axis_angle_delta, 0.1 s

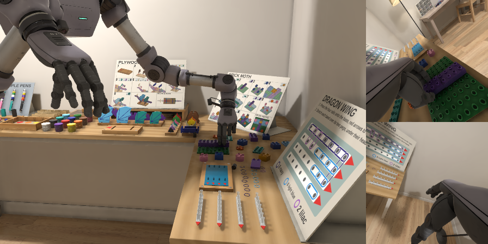R 451 -330 308, 0 0 -100, 100 0 0, 96, tips 15 -12 123, 26 105 124, 5 106 125, -16 106 122, -40 102 103. L 462 401 31, 1 -4 -100, -31 95 -4, 25, tips 15 -26 124, 22 -67 125, 5 -66 125, -12 -43 56, -28 -40 51. Base. Camera 888 -720 414, -46 85 -25, 88 48 -1

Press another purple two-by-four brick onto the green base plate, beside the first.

right position: 0.0 0.0 0.0; thumb: 0.0 0.0 0.0; index: 0.0 0.0 0.0; middle: 0.0 0.0 0.0; ring: 0.0 0.0 0.0
left position: 0.0 0.0 -0.2; gripper: 1.0; thumb: 0.5 -3.7 -1.6; index: -0.2 2.0 -0.7; middle: 0.0 1.9 -0.8; ring: 0.0 0.0 0.0; little: 0.0 0.0 0.0
base: 0.0 0.0 0.0
